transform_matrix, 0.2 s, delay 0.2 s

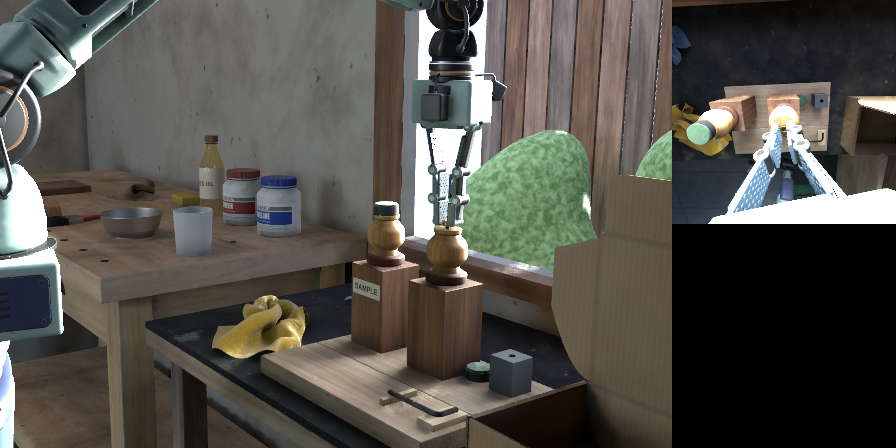R 629 0 1061, 0 0 -100, 44 -90 0, 10. Base. Camera 37 -978 1260, 39 90 -19, 92 -39 1
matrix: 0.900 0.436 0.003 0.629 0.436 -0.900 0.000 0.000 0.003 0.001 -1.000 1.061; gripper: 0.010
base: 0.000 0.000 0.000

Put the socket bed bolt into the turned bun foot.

matrix: 0.520 0.854 0.002 0.629 0.854 -0.520 0.005 0.001 0.005 -0.001 -1.000 1.059; gripper: 0.025
